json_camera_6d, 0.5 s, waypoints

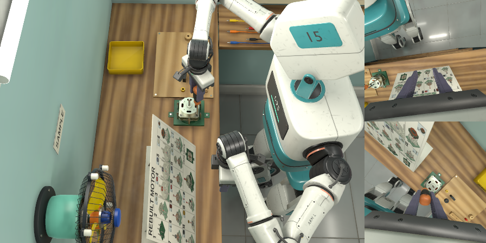R 52 -99 1582, 1 46 89, -53 -75 40, 31. L 127 179 1366, 0 46 89, -2 89 -46, 51. Base. Camera 1578, -1 -46 -89
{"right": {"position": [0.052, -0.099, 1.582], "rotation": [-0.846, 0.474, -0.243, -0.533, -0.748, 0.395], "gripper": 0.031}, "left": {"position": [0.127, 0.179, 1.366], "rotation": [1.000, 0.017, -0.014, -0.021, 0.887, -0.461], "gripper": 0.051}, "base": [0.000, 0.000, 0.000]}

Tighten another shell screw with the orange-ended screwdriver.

{"right": {"position": [0.052, -0.103, 1.586], "rotation": [-0.830, -0.493, 0.262, 0.558, -0.737, 0.382], "gripper": 0.022}, "left": {"position": [0.127, 0.179, 1.366], "rotation": [1.000, 0.017, -0.014, -0.021, 0.887, -0.461], "gripper": 0.051}, "base": [0.000, 0.000, 0.000]}
